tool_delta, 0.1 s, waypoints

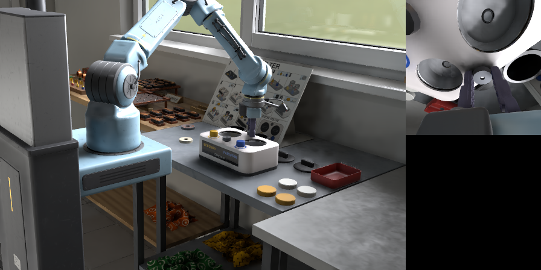R 165 462 1545, 0 100 1, -7 -1 100, 26. Base. Camera 556, 1 29 96, 100 -2 0

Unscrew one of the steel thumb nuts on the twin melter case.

R491503500500500417490 B500500500
